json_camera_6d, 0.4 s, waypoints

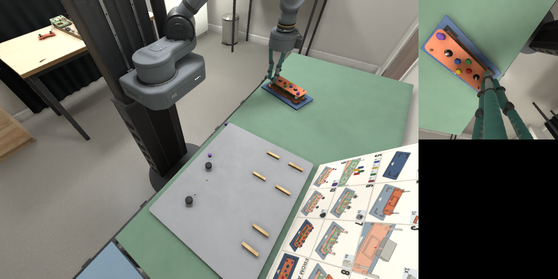R 294 -284 856, 6 62 78, -82 48 -32, 20. Base. Camera 572, -5 -62 -78
{"arm": {"position": [0.294, -0.284, 0.856], "rotation": [0.571, 0.621, -0.537, -0.819, 0.476, -0.320], "gripper": 0.020}, "base": [0.000, 0.000, 0.000]}

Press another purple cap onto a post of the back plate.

{"arm": {"position": [0.262, -0.270, 0.811], "rotation": [0.571, 0.621, -0.537, -0.819, 0.476, -0.320], "gripper": 0.028}, "base": [0.000, 0.000, 0.000]}
